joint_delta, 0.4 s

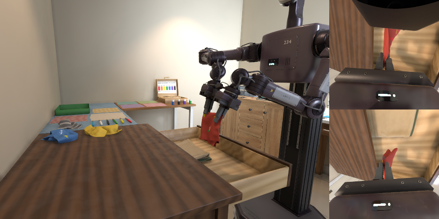R joints 86 32 -96 100 -66 -21 63, 538 -61 284, 37 14 -92, -93 1 -37, 5. L joints 13 -8 -14 100 -23 -92 -54, 547 31 263, 36 -17 -92, -93 1 -37, 5. Torso joints 744. Base. Camera 1076 676 451, -38 -91 -17, -92 39 0

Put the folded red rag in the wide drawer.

R484491492477522492480501 L501511498476501528502502 B500500500
